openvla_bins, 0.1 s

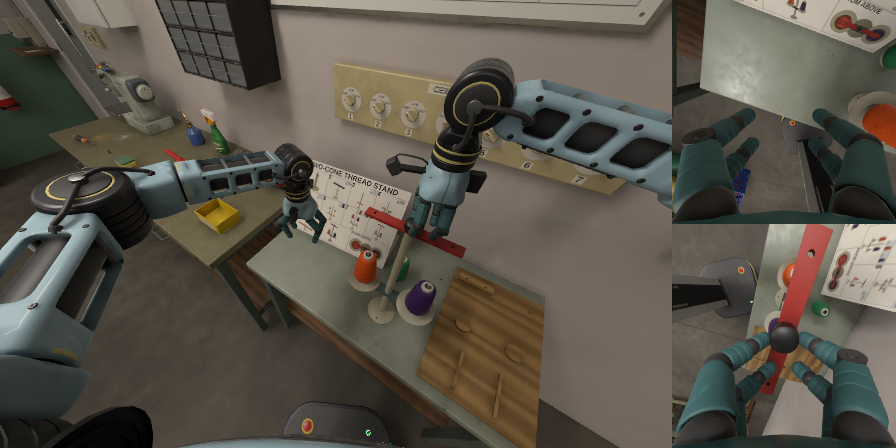R 167 1 424, 0 69 73, 29 -70 66, 26, tips 19 -21 132, 19 22 132, -19 16 131, -19 -17 131. L -90 22 636, 0 68 73, 97 18 -17, 59, tips 19 37 131, 19 -38 131, -19 -37 131, -19 37 131. Base. Camera 731, 0 -68 -73

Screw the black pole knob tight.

128 128 128 128 128 128 20 128 134 124 128 119 121 128 119 122 128 136 122 128 128 128 128 128 128 133 128 128 128 128 128 128 128 128 128 128 128 128 128 128 128
